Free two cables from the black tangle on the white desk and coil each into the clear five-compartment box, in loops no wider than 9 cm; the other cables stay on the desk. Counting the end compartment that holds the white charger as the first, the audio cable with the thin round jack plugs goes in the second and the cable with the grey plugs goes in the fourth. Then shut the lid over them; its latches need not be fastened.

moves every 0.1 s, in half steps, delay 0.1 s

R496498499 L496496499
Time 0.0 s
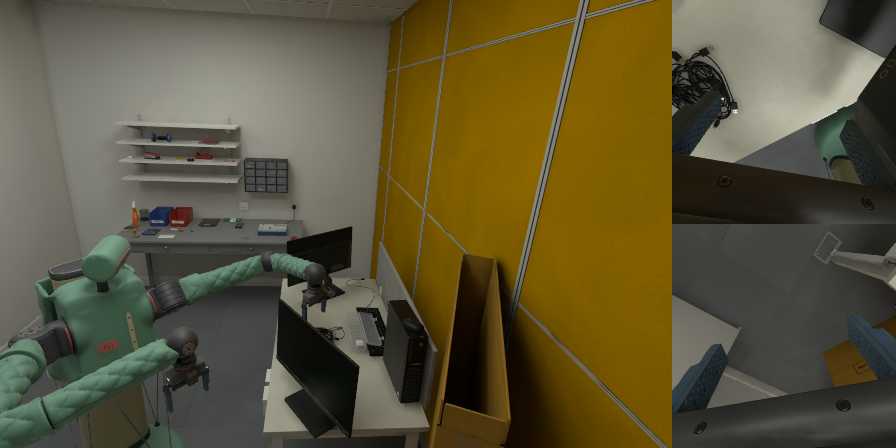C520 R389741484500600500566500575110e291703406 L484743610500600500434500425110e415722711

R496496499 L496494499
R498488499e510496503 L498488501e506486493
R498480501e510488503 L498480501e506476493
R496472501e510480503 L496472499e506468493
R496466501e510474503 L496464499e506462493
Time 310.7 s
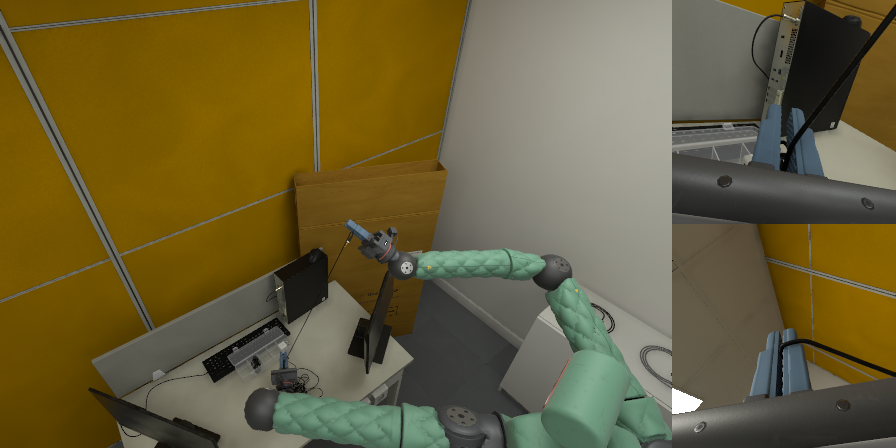C539 R511672470422443525464575556002e680718462 L445879492487487598599500514008e454773378

hold
hold
R503494494
R503488494
R506484495501500501500e483500496
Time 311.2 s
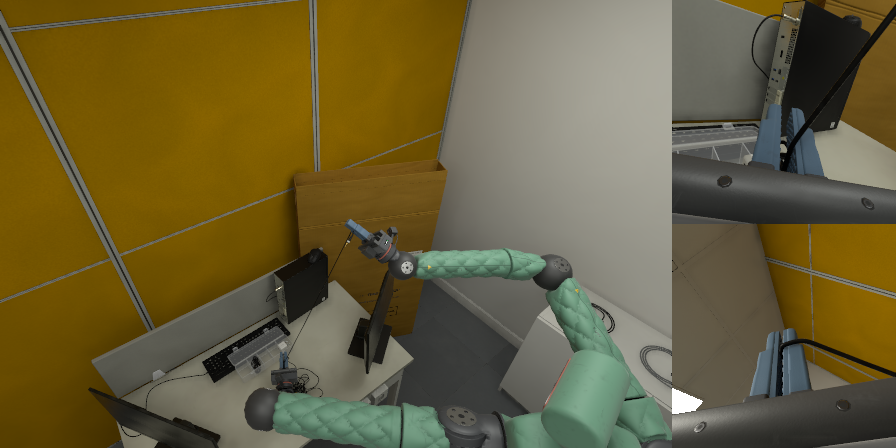C539 R511672470422443525464575556002e680718462 L444879492487487598599500514008e454773378

R507482493e485502498
R507482493
R506484495
R506484497
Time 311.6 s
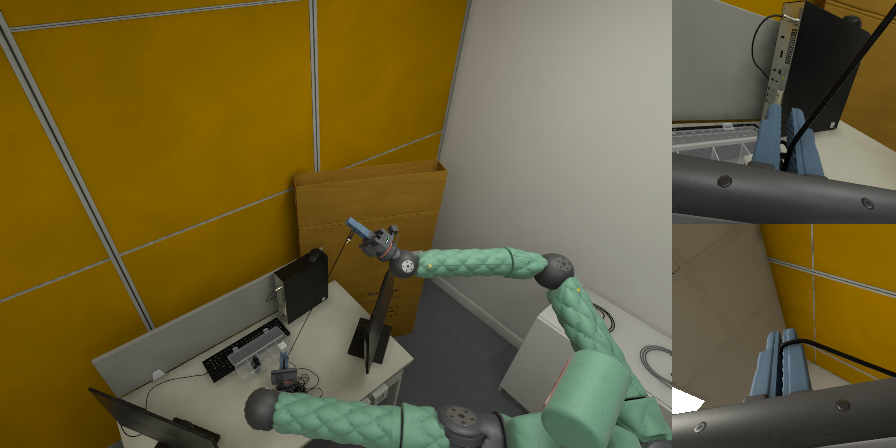C539 R511669470422443525463574556002e681716461 L445879492487486598599500514008e454773378

R504482496
R506482495
R506484495
R506484495
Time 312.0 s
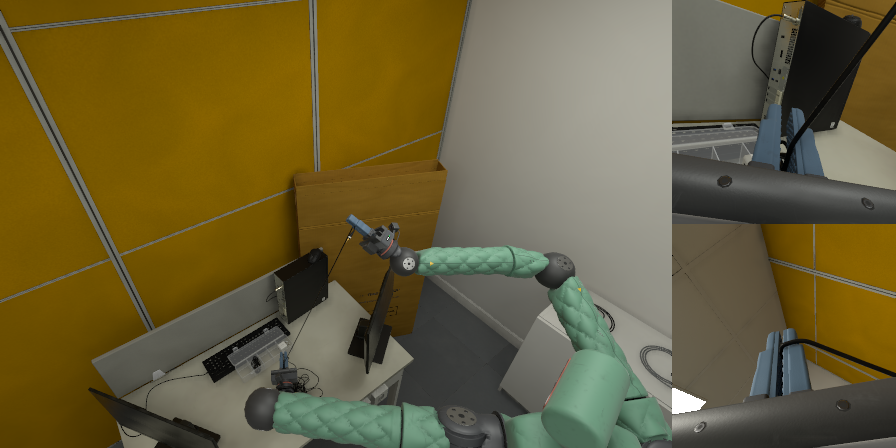C539 R512667470422443525463574556002e681714461 L445879492487487598599500513008e454773378

R506484495501500501500
R506484495
R506482495
R507482493
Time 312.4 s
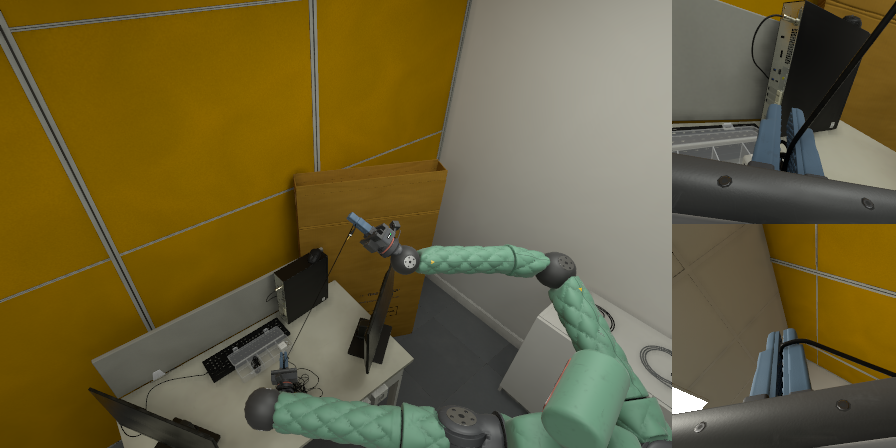C539 R512665469422442525463574556002e681714460 L445879492487487598599500514008e454773378

R507482493
R506482495e483500496
R506482495
R506484495
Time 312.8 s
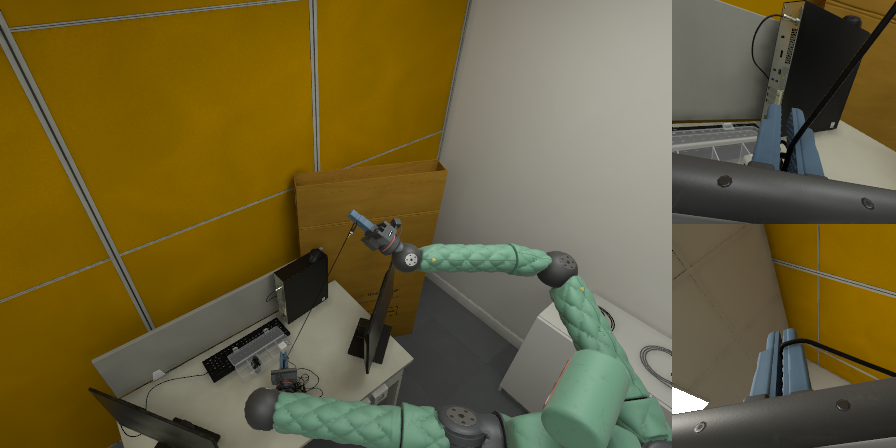C539 R513662469422442525463574556002e682712460 L445879492487487598599500514008e454773378

R506484495
R506482495
R506482495501500501500
R506484495
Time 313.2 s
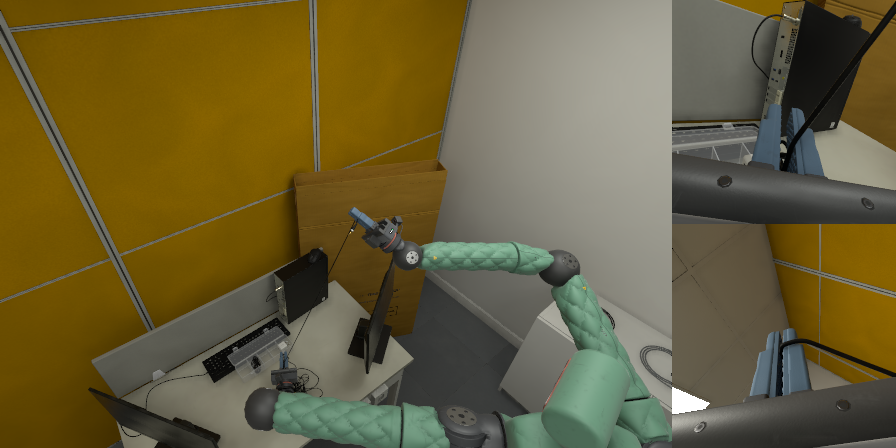C539 R513660469422442525463574556002e682710459 L445879492487487598599500514008e454773378

R506484495
R507482493
R507482493
R506482495501502501500
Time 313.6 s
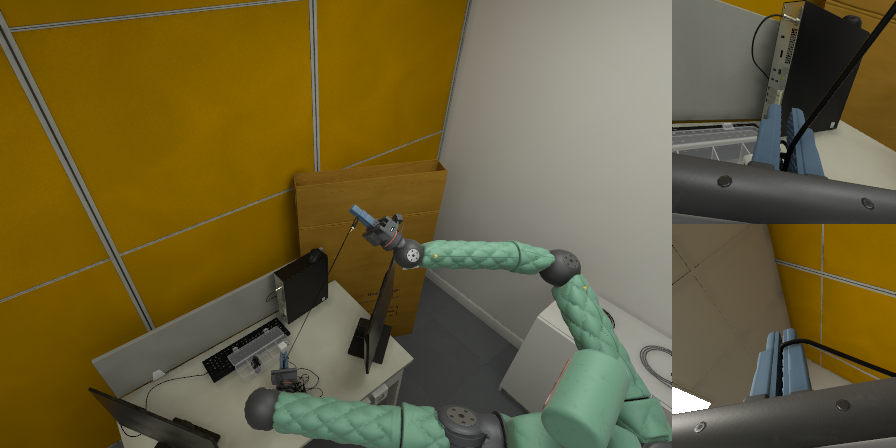C539 R514657469423442525462574556002e682709459 L445879492487487598599500514008e454773378

R506482495
R505482493
R506482495
R506482495
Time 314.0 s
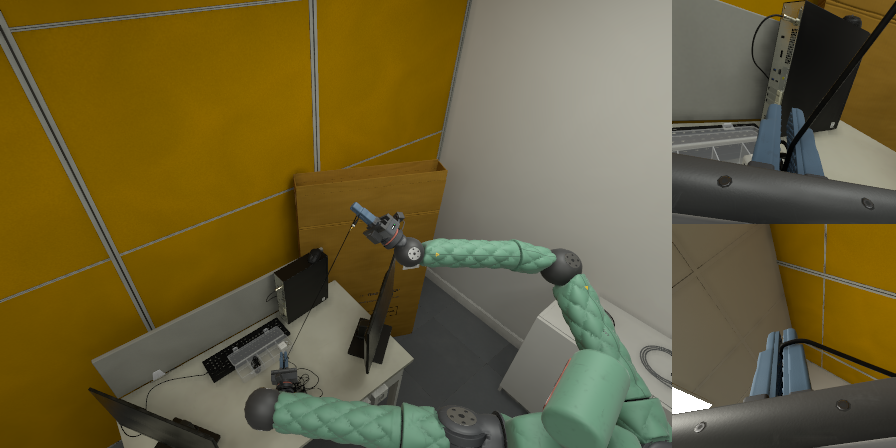C539 R514655468423441525462574556002e682708458 L445879492487487598599500514008e454773378

R507482496e485504498
R507482496e485504498
R506482495501500501500e485506498
R506482495
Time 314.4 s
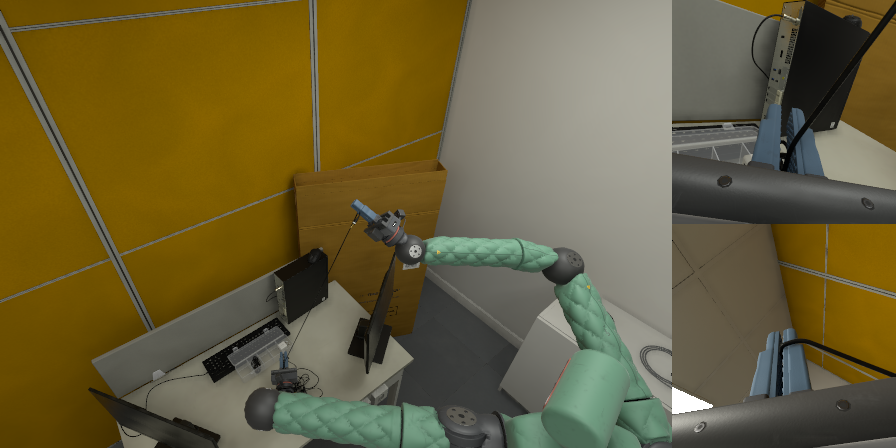C539 R515652468423441525462574556002e683706457 L445879492487487598599500514008e454773378

R506482495
R506482495
R509482495
R509482495
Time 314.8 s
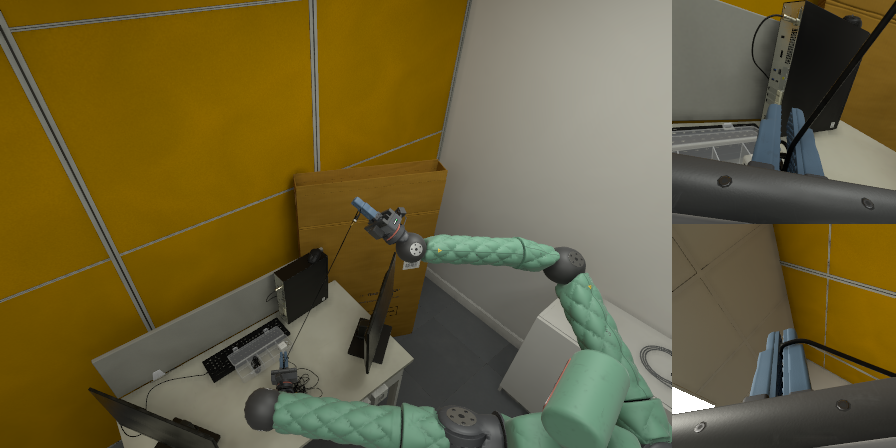C539 R515650468423441525462573556002e683705457 L445879492487487598599500514008e454773378

R507480493
R506482495
R506482495
R506482495501500501500
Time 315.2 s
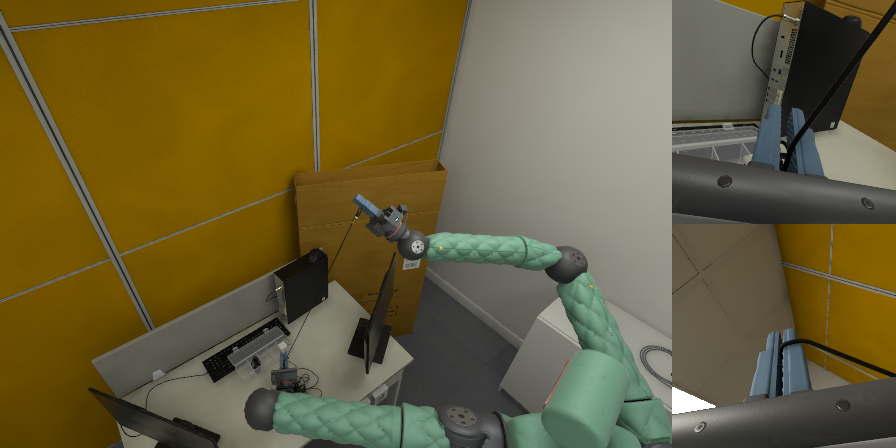C539 R516647468423441525462573556002e683703456 L445879492487487598599500514008e454773378

R506482495
R506484495
R506484495
R507482493
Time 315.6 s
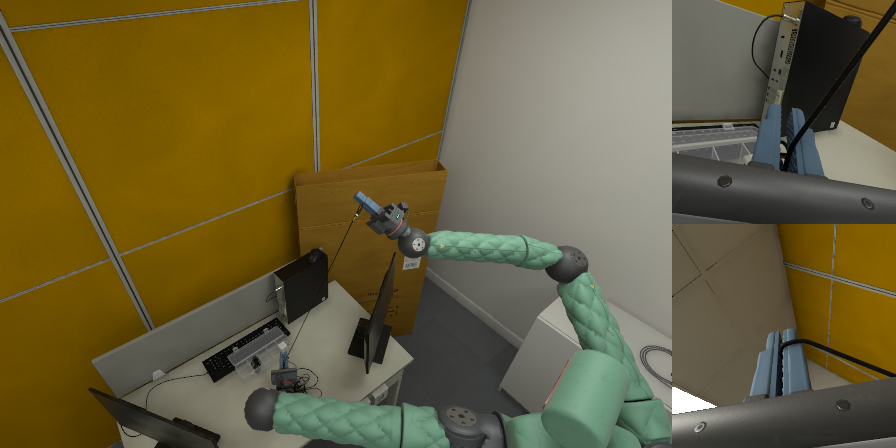C539 R516645468424440525461573556002e683703456 L445879492487487598599500514008e454773378

R507480493
R506482495
R506482495e482504498
R506482495e482502498
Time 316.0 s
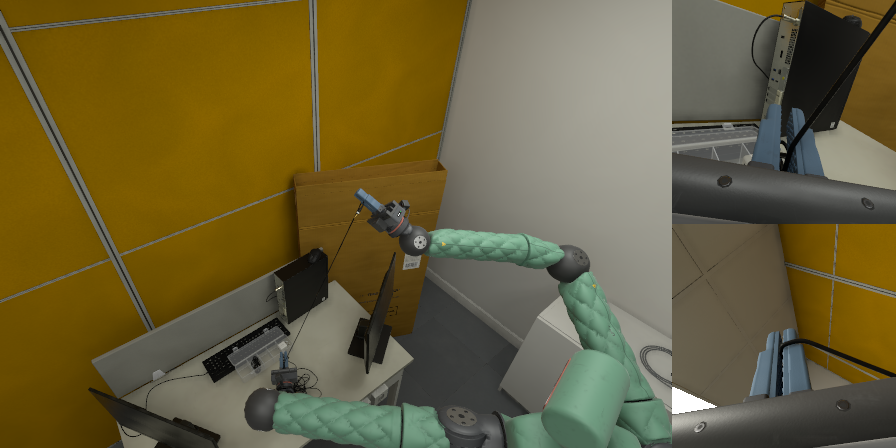C539 R517643468424440525461573556002e684702455 L445878492487487598599500514008e454773378

R506482495e480504499
R507480493e480506499
R507480493e480508499
R506480495e479508500
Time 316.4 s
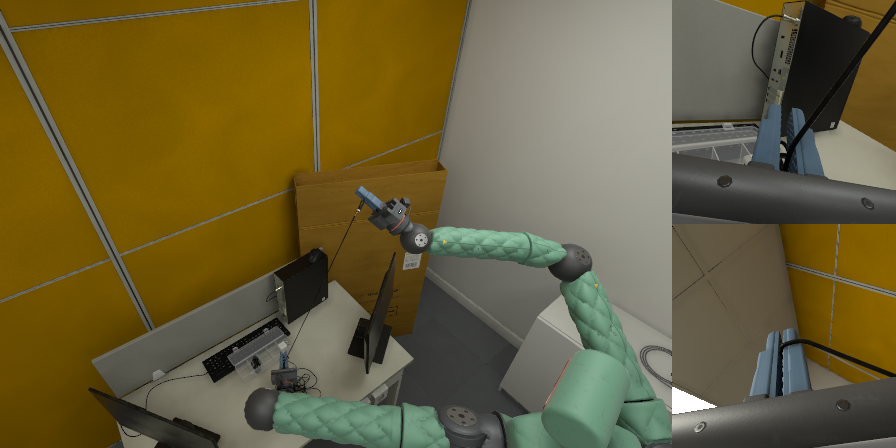C539 R517640467424440525461573556002e684699454 L445878492487487598599500514008e454773378

R507480496503500503500e479508500
R506482495e480508499
R506480495e480508499
R506480495e482508500
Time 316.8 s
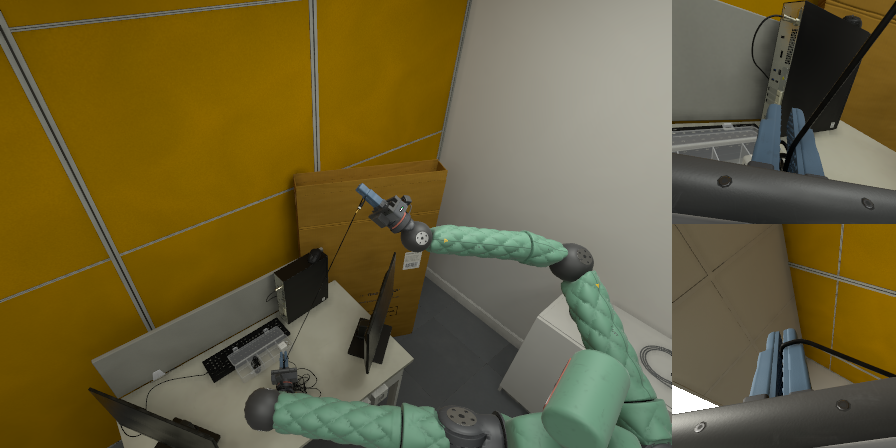C539 R518639467424440525460573556002e684699454 L445878492487487598599500514008e454773378

Re480510502
hold
hold
hold
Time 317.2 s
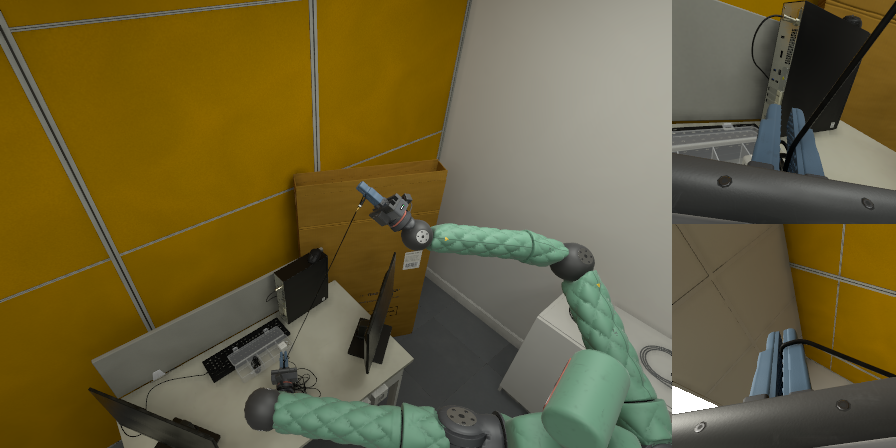C539 R518637467424440525460573556002e684698453 L445878492487487598599500514008e454773378

R505488493 L500500497499500501500
R507482493 L500500497496502498500
R507480493 L502502496494502500500
R506480492 L503502497494502500500
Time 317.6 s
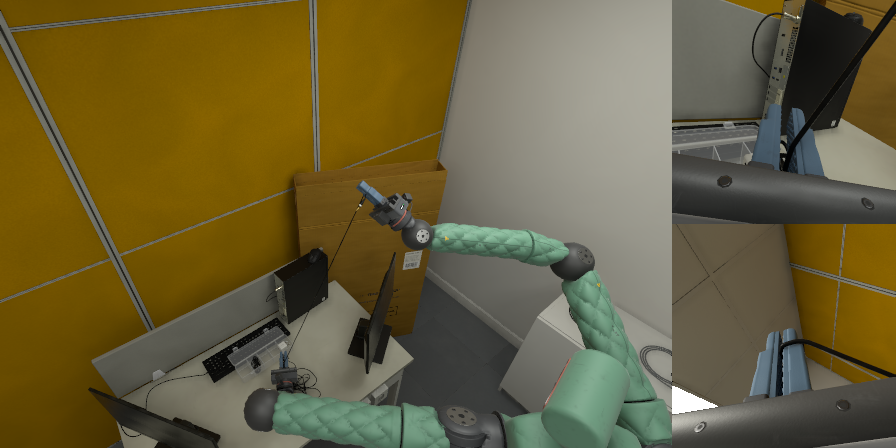C539 R518636467424439525460573556002e685697453 L444879492487489598599500513008e454772377

R506480492 L503502497494504500500
R507480493 L500502497494504500500
R506482495 L500502497493502498500
R505482493501500501500 L500502497493502498500
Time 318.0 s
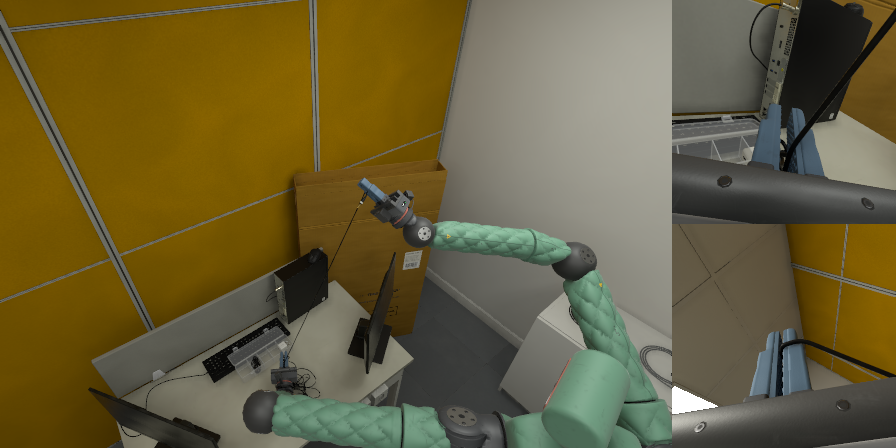C539 R519634467424439525460572556002e685696452 L445879492489494599599501511008e453771375

R505482493 L500502497494502500500
R506482495 L502502496494502500500
R506484495 L502500496493502501500
R506484495501502501500 L502500496493504501500
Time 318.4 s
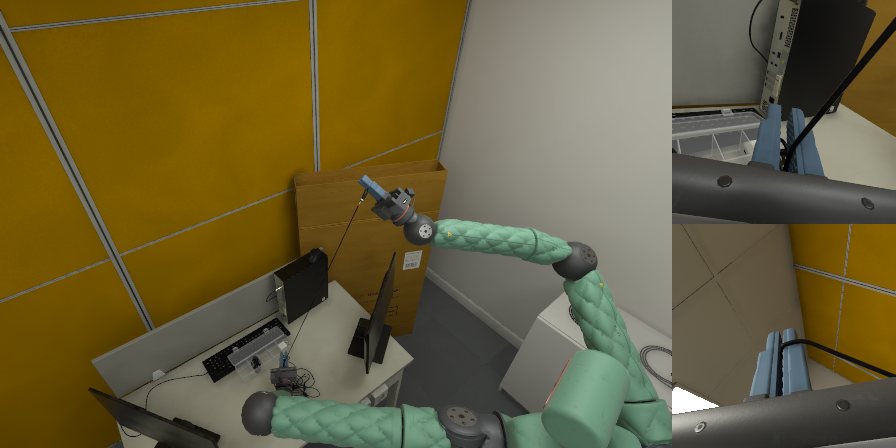C539 R519631466425439525460572556002e685695452 L445880492490499599599500510008e453770373

R506482495 L500502497494504500500
R505482493 L500502497493502498500
R506482495 L501500499493502498500
R506484495 L503500497494502500500
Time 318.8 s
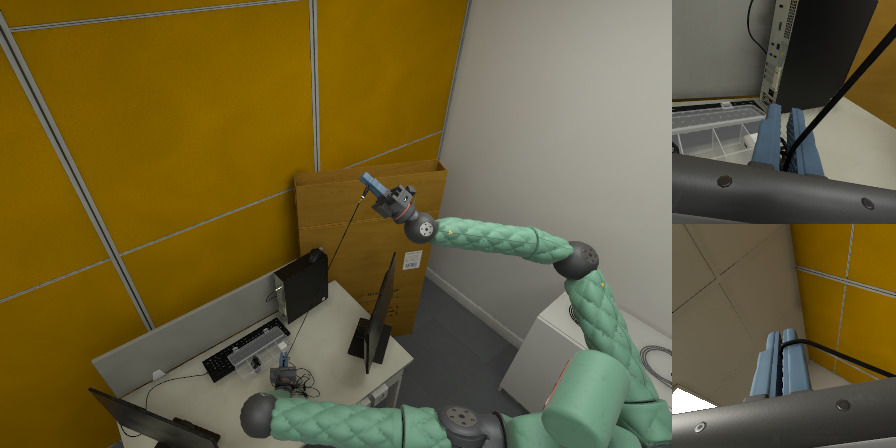C539 R520629466425439525460572557002e685694451 L445880492491505599600500509008e453768371

R507484493501500501500 L503500497494502500500
R506482492 L500500497494502500500
R505482493 L500500497494502500500
R505482493 L500500497497502500500
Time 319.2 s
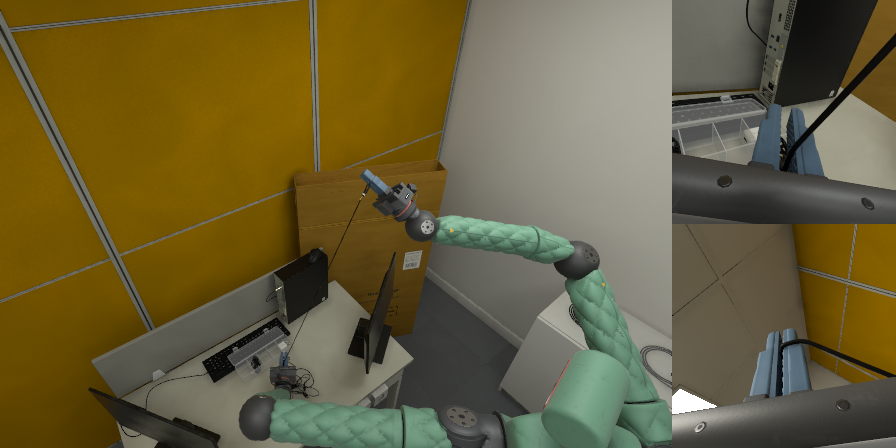C539 R520626466426438525459572557002e685693450 L445881492493510599600500507008e452767369

R506482495
R506482495501500501500
R506482495
R506484495 L501500499
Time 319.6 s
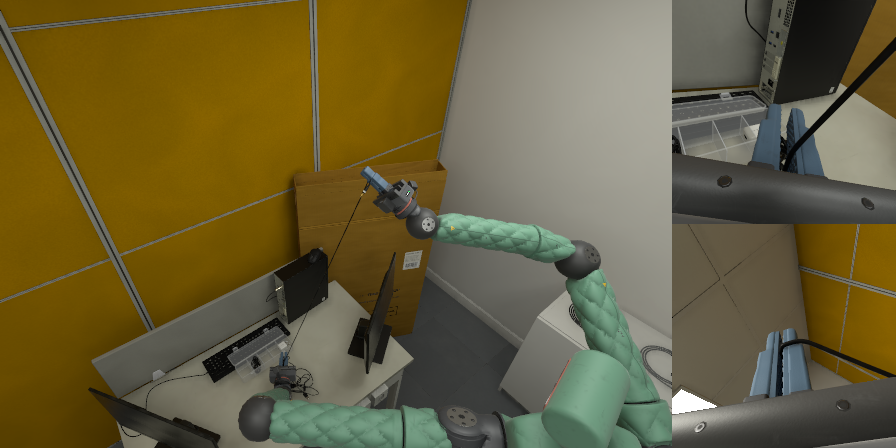C539 R520624466426438525459571557002e684692450 L445881492493511599600500507008e452767369

R507484493503500500500
R507482493
R506482495501500501500e479506497
R506482495
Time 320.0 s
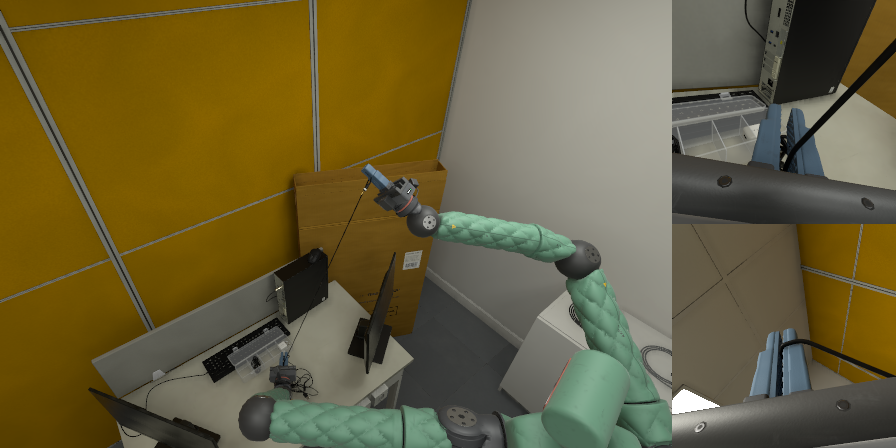C539 R521622465426438524459571557002e684691449 L445881492493511599600500507008e452767369

R506482495
R507482493
R507482493
R507480493 L500500497
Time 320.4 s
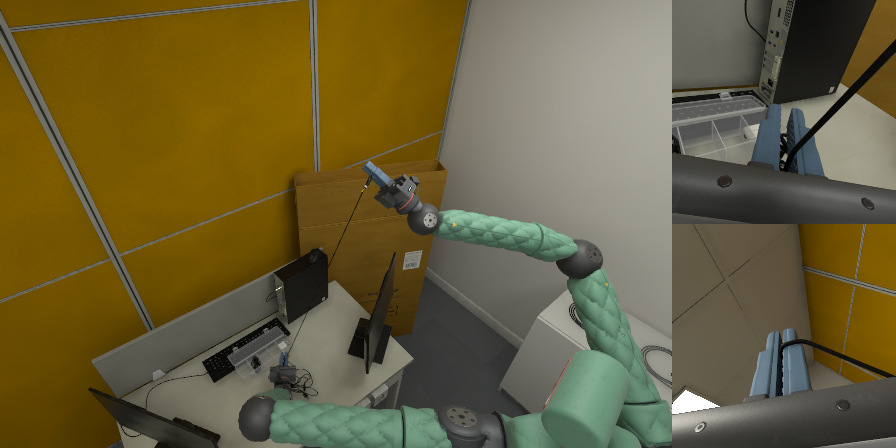C539 R521620465426437524458571557002e685690448 L445881492493511599600500507008e452767369

R507480493
R507478493503500503500
R506478495
R507478496
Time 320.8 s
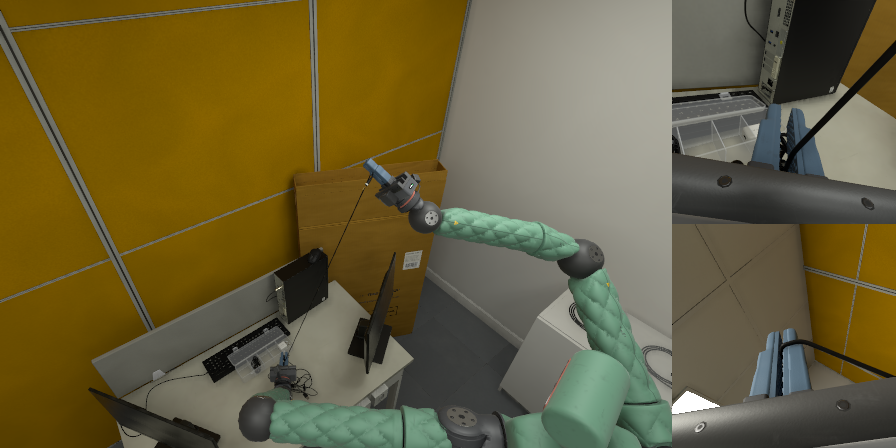C539 R522618465426437524458571557002e684690448 L445881492493511599600500507008e452767369

R509478495503502500500
R510476493 L499502496
R504496496501500501500 L503494497500500500500
hold
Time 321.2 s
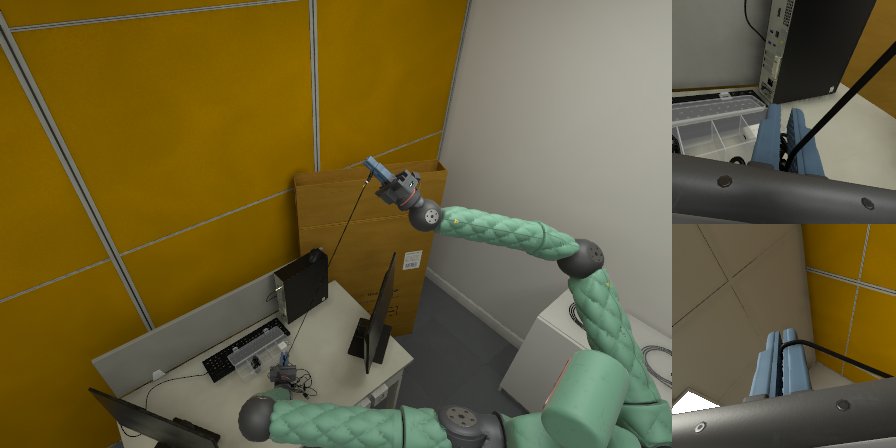C539 R522616465426437524458571557002e684689448 L446881492493512599600500507008e452766368

hold
R503494494
L500500497
hold
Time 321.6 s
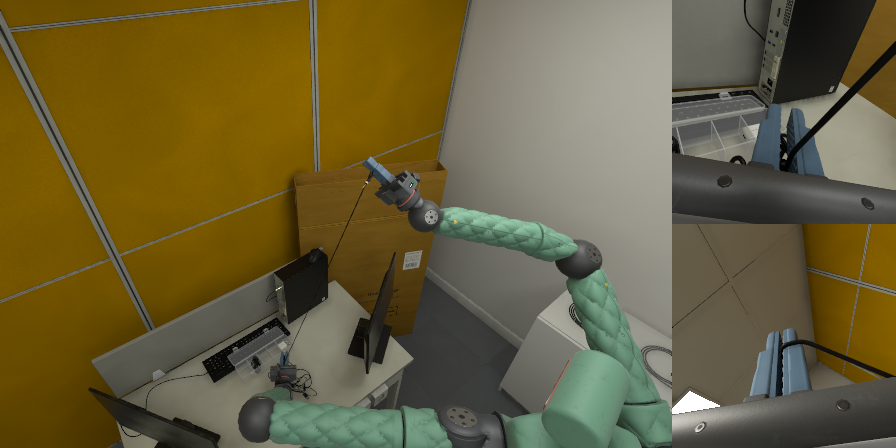C539 R522617465427436524457571557002e684690448 L446880493493512599600500507008e452766368

hold
hold
hold
hold
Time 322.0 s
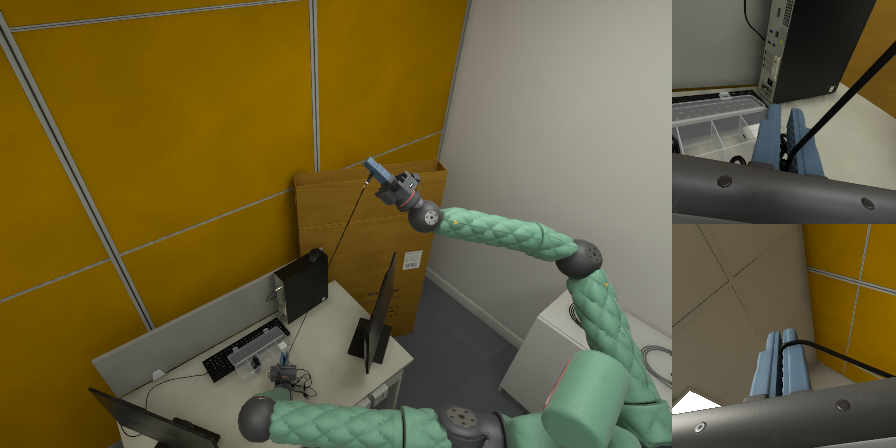C539 R522617465427436524457571557002e684690448 L446880492493512599600500507008e452766368

R506492497503502500500
R507488496
R507482493
R507480493
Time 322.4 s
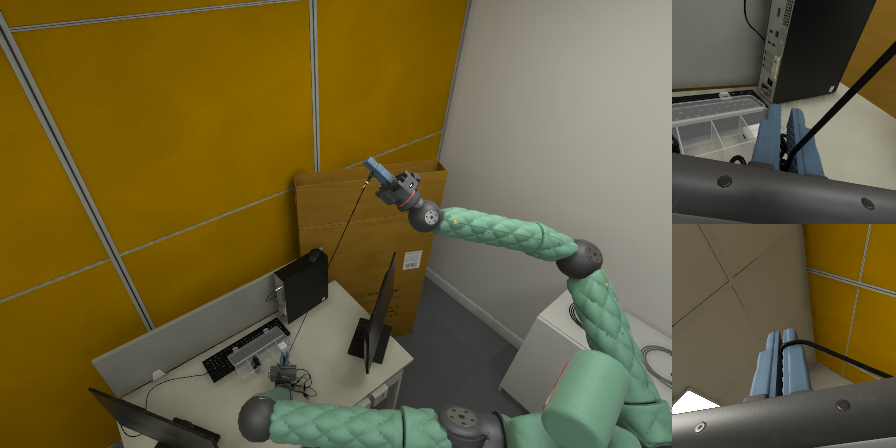C539 R522617465427436524458570557002e684689448 L446880493493512599600500507008e452766368

R507478493
R507478493
R509476495
R509476495
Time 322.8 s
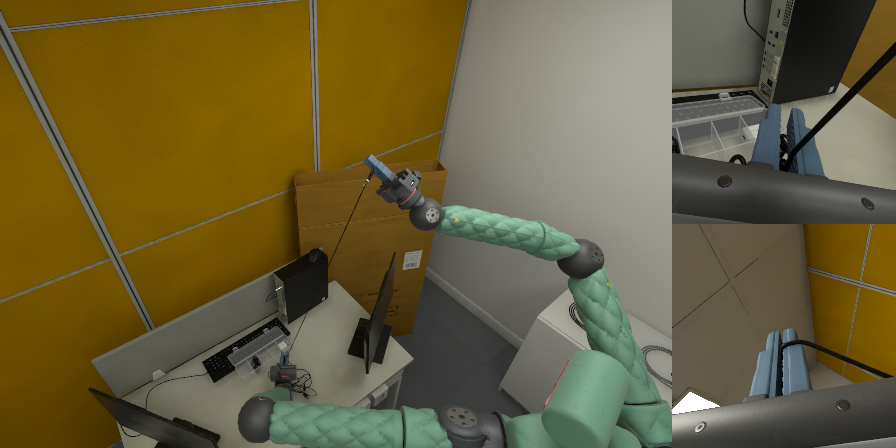C539 R522615465427437524458571557002e684689447 L446880492493512599600500507008e452766368

R510476496
R510474493504500502500
R510472493
R510472493
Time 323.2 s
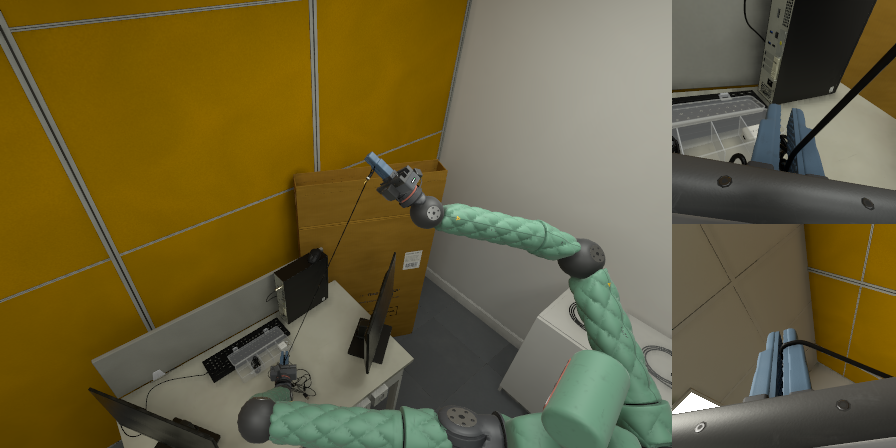C539 R522613464427436524457570557002e684688447 L446879493493512599600500507009e452766367

R512472495
R503494494500500500500 L503494497500500500500
R504498496501502501500
R506490497504502502500
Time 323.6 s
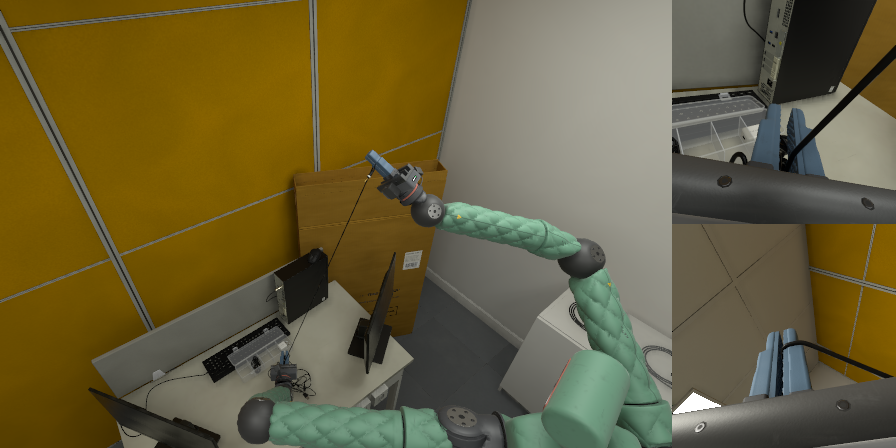C539 R522613464427437524457571556002e684688447 L446878492492514599600500508008e452765366

R506490497 L499504499
hold
L500502497
hold
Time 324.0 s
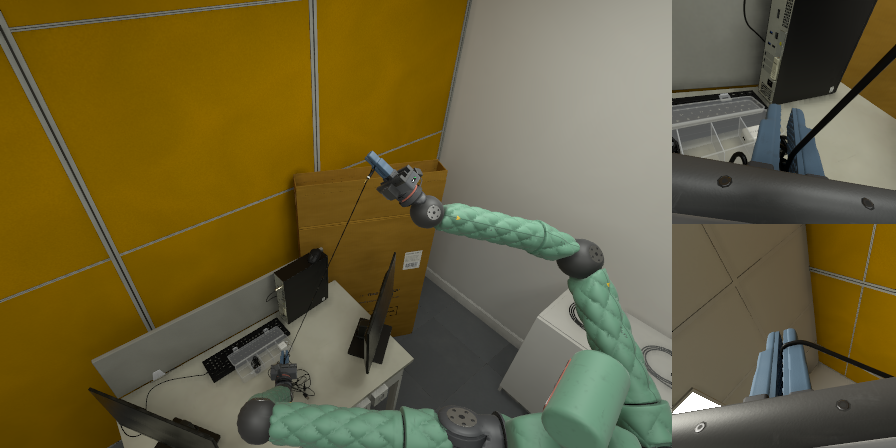C539 R522613464427436524457570557002e684689447 L446879493493513599600501507008e452765367

hold
hold
hold
hold
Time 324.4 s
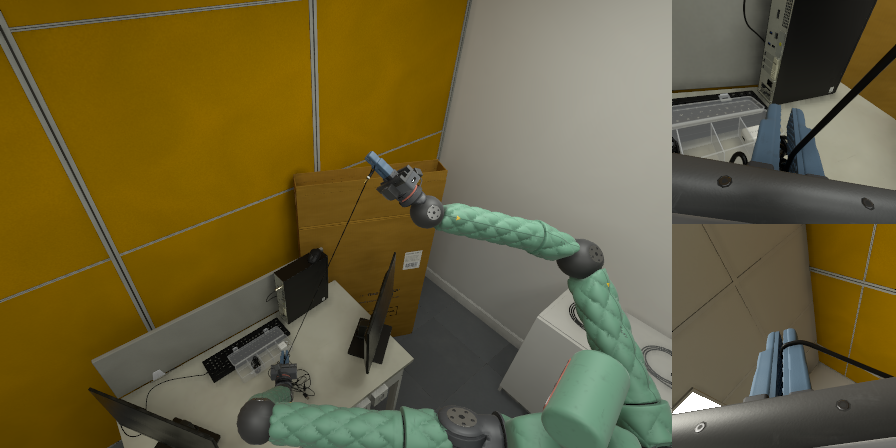C539 R523613464427436524457570557002e684689447 L446878493493513599600501507008e452765366

R506490497503502500500 L504490496503500500505
L507476493503500500503
L510468491500502500500
L515462489
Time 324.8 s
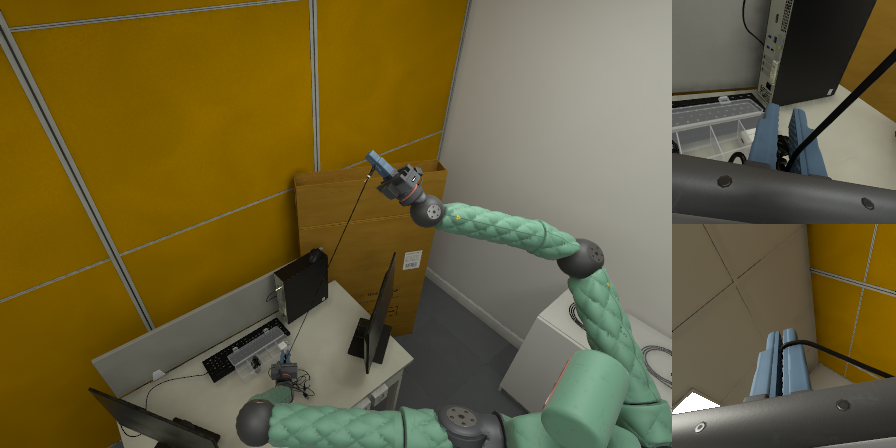C539 R523612465427436524457570558002e684688447 L447876492492513599600500508011e452764365

L516454488494504500500
L519452485489506499500
L519448483486506499500
R504498496 L521448481483506499500
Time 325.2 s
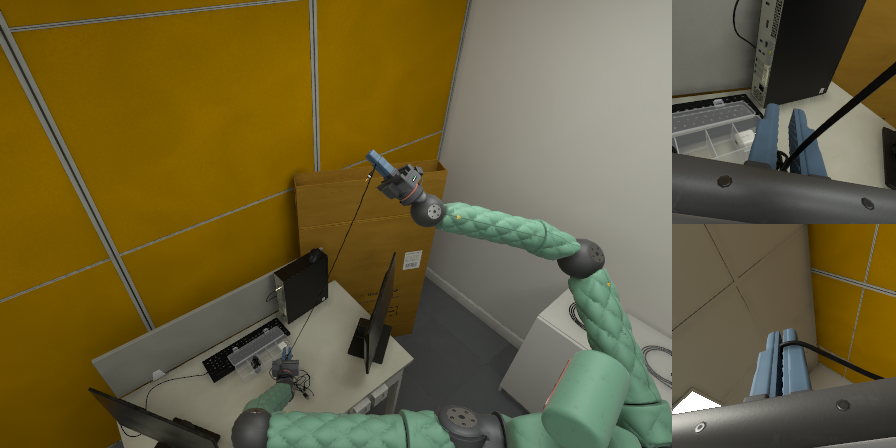C539 R523612464427436524458570558002e684688447 L451866489496520598600500504011e452757353

L521448481483506499500
L519450483486506499500e504482459
L513466488492506500500
hold
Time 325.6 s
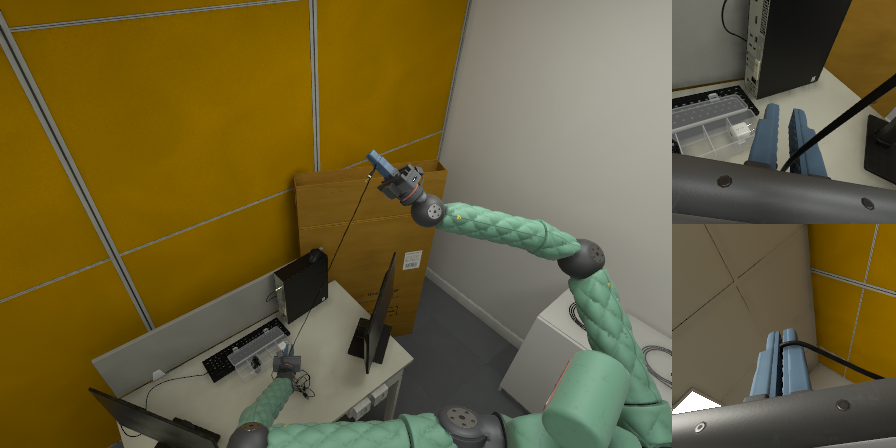C539 R523612464427436524458570558002e684688447 L454857486499530595600500500011e452752344

hold
hold
hold
hold
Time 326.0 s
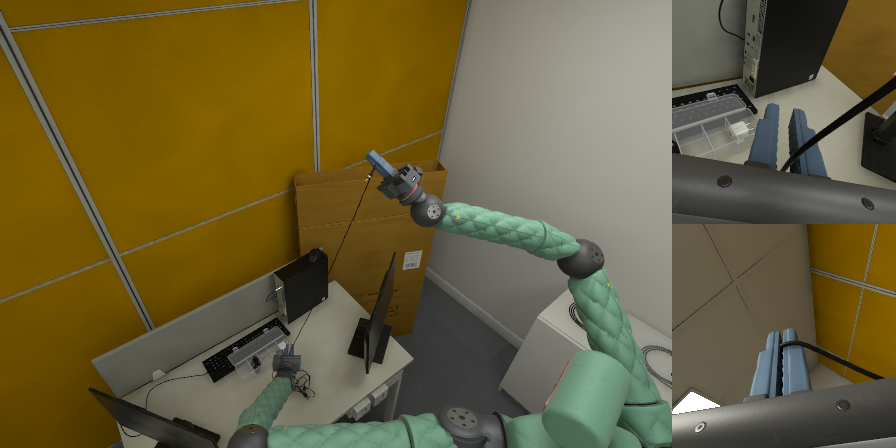C539 R523612465427436524458570558002e684688447 L454857487501530595600500499011e453752342

hold
hold
hold
hold
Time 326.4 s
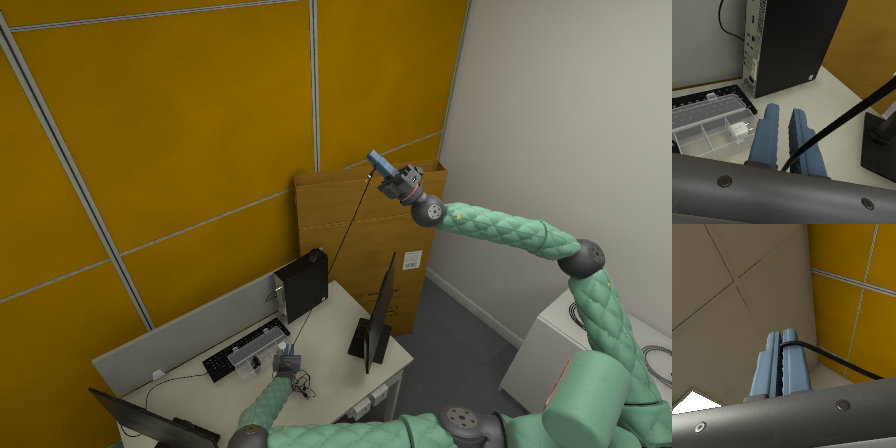C539 R523612464427436524458570558002e684688447 L454857486501530595600500499011e453751342

hold
hold
hold
hold
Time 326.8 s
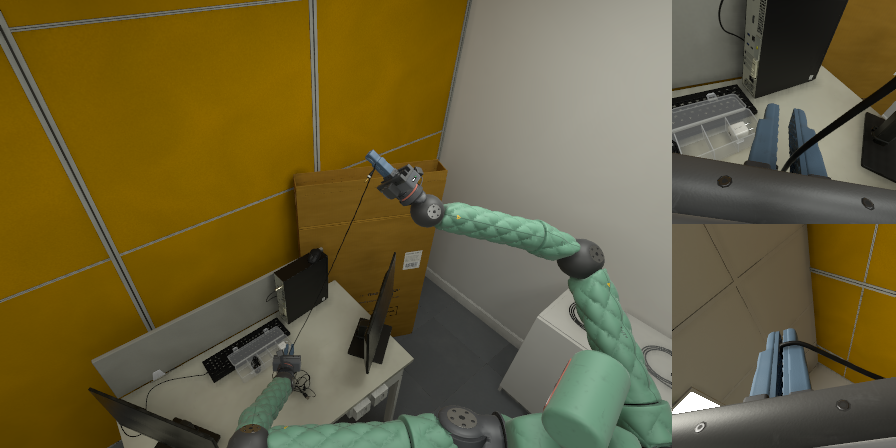C539 R523612465427436524458570558002e684688447 L454857486501530595600500499011e453752342

hold
hold
hold
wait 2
R494486500499500496500 L511494474500500500504
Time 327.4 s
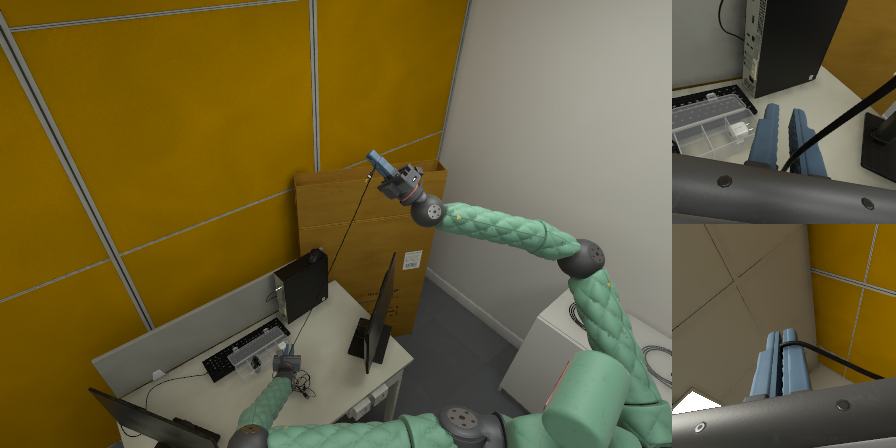C539 R523612464427436524458570558002e684688447 L454857486501530595600500499011e453752342

R487474504498500491500 L520492447500500500508
R484468501496500487500 L522490432
R485468498496500487500 L521490430500500500505
R487470501496500487500 L518496427
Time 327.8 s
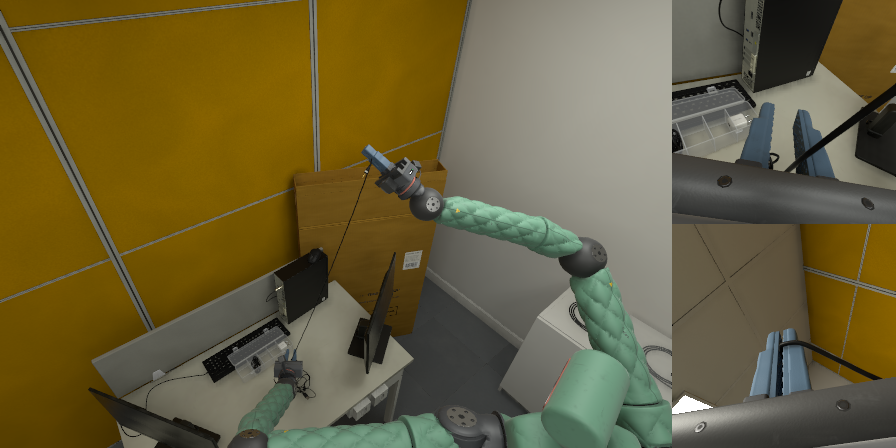C539 R520609466424440525462573557002e682683443 L457856478500530595600500500019e454748336

R484474506496500487500 L512502427500500500512e506488473
R482472510495500488500 L504510424e506490473
R483472508495500488500 L498520421500502500513e505492485
R484472506496502487500 L493536426500506500500e500498503
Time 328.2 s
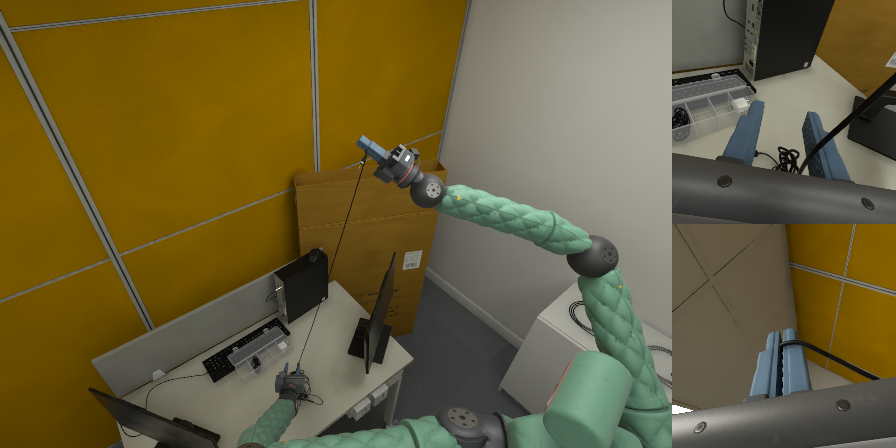C539 R515602468418449526469578554002e679672432 L459858460500530595600500500046e456742326

R487472504496502487500 L492550440500510500513
R493478501 L491570457500518500500
R500492497 L493586474500526500514
R504496502500500500500 L495598491499530501500
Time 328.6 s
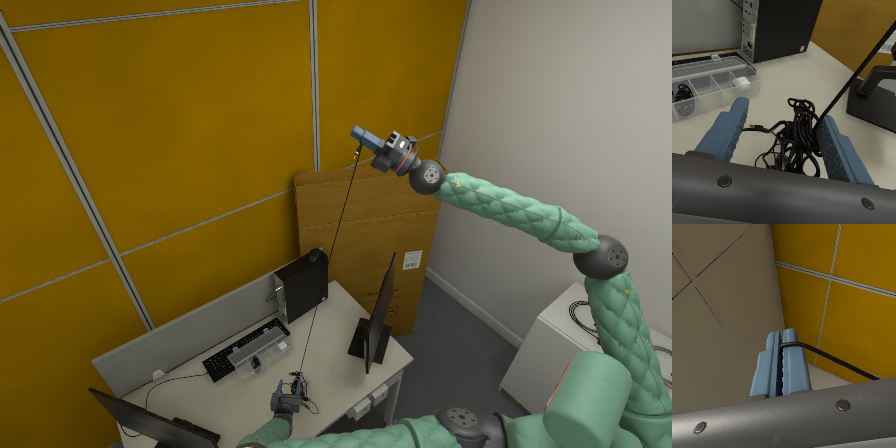C539 R512598469415456528475581552002e676666426 L457868450508530595600500492063e455743331

R508490503 L494600503499528501500
L497596511497520503500
R514476495 L498582513
L501554507
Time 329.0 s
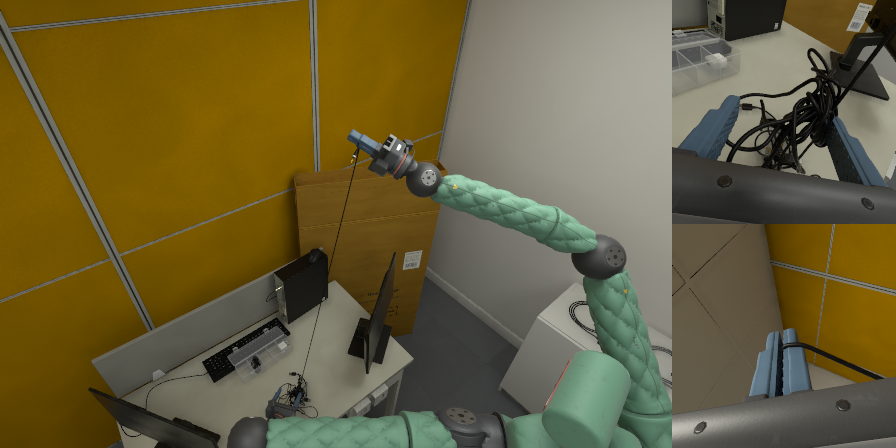C539 R510602470414457528475583550002e677666426 L456888451527528592596497472078e452756354

L499528499
hold
hold
hold
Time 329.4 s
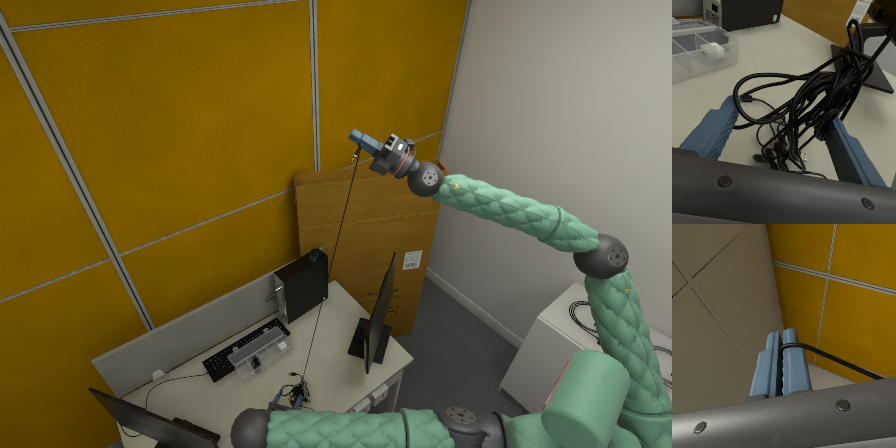C539 R512600469414456528475582551002e677666426 L456893451528528592596497472077e452758356

hold
hold
hold
hold
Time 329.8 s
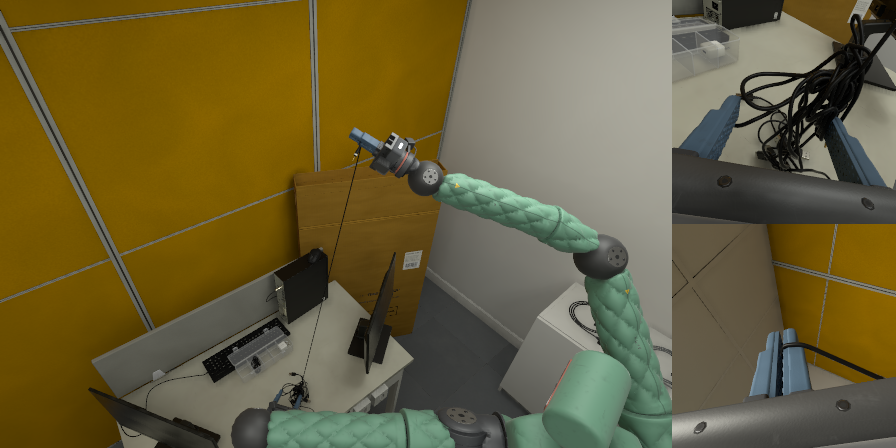C539 R511600469414456528475582551002e677666426 L456893452527529592596498472077e452758357

hold
L500502497
hold
hold
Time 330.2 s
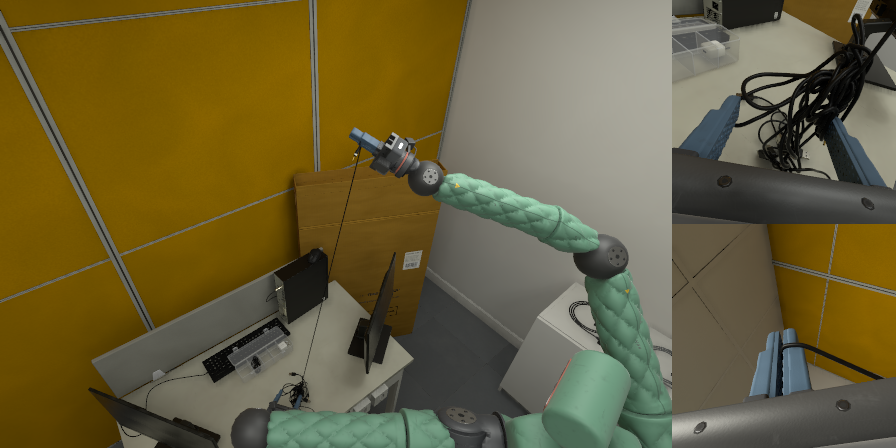C539 R512600469414456528475582551002e677666426 L456893451527529592596498472077e452758356

hold
hold
hold
hold
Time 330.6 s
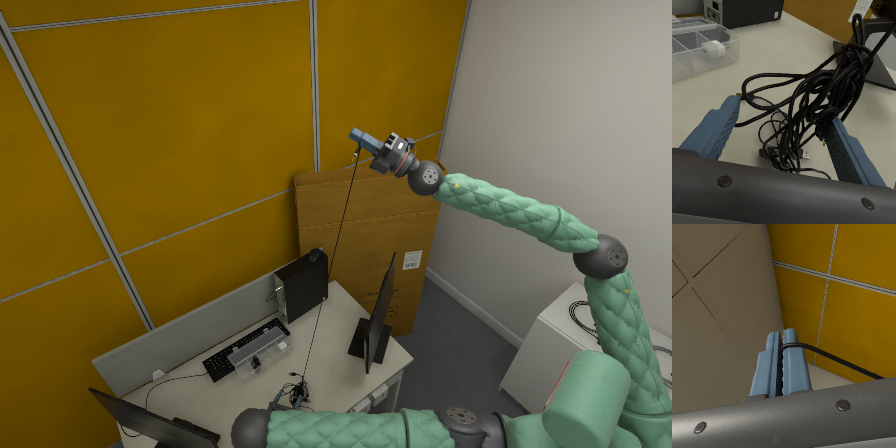C539 R511600469414456528475582551002e676666426 L456893452527529592596498472077e452758356

hold
L499492496
L499482493
L496478487e501492486
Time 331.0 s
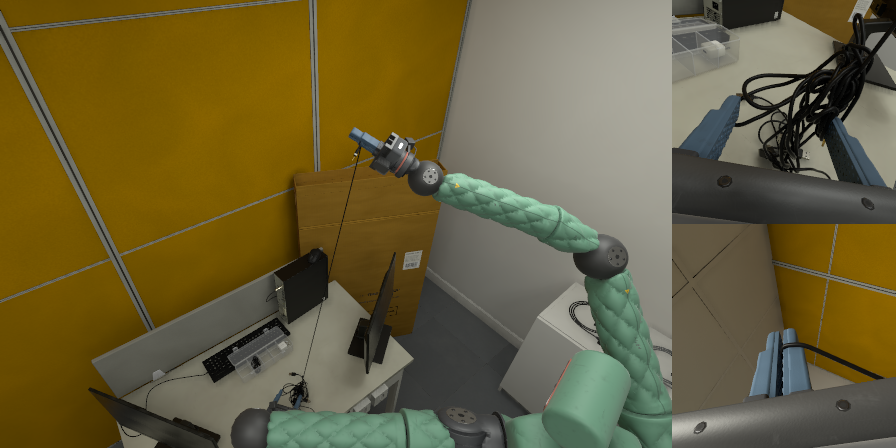C539 R512599469415456528475582551002e677666426 L456892451527529592596498472077e452757354

L494480481e501494483
L492482470
L491486463
L489488464
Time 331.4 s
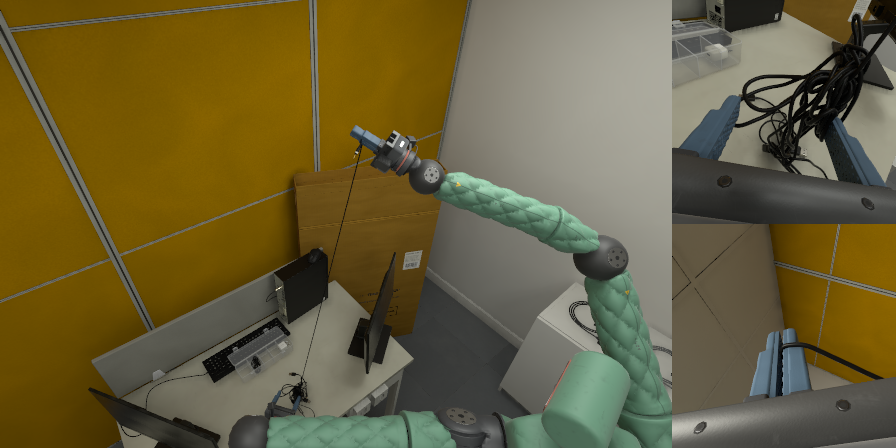C539 R512598469415456528475582552002e676666425 L455889447527530592596499472077e452754350

L492492470
L497498481
L502504490
L510520499
